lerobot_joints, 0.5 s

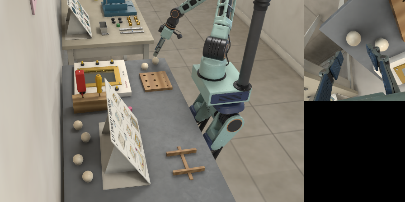R joints 125 46 58 119 -45 26 -20, 211 -454 92, 36 -15 -92, 37 93 0, 62. Torso joints 375. Base. Camera 681 1396 1109, -19 -78 -59, -98 21 3
{"j1.pos": 125.3, "j2.pos": 45.9, "j3.pos": 58.4, "j4.pos": 118.6, "j5.pos": -44.9, "j6.pos": 26.4, "j7.pos": -19.5, "grip.pos": 45, "t1.pos": 374.7, "forward.pos": 0.0, "left.pos": 0.0, "turn_left.pos": 0.0}

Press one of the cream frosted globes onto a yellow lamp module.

{"j1.pos": 124.4, "j2.pos": 46.1, "j3.pos": 57.0, "j4.pos": 118.6, "j5.pos": -45.7, "j6.pos": 25.5, "j7.pos": -19.1, "grip.pos": 45, "t1.pos": 374.8, "forward.pos": 0.0, "left.pos": 0.0, "turn_left.pos": 0.0}
